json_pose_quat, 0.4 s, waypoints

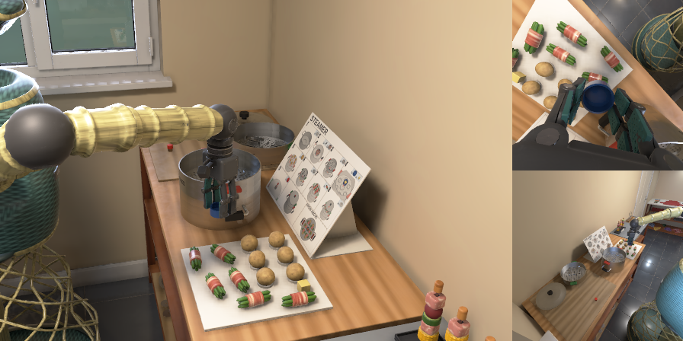R 665 -262 177, 0 -1 -100, -59 81 0, 50. Base. Camera 598 -1535 927, 11 88 -45, 99 -11 3
{"arm": {"position": [0.665, -0.262, 0.177], "rotation": [0.001, 0.310, -0.951, 0.003], "gripper": 0.050}, "base": [0.000, 0.000, 0.000]}

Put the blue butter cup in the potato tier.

{"arm": {"position": [0.673, -0.116, 0.207], "rotation": [0.001, 0.263, -0.965, -0.001], "gripper": 0.047}}
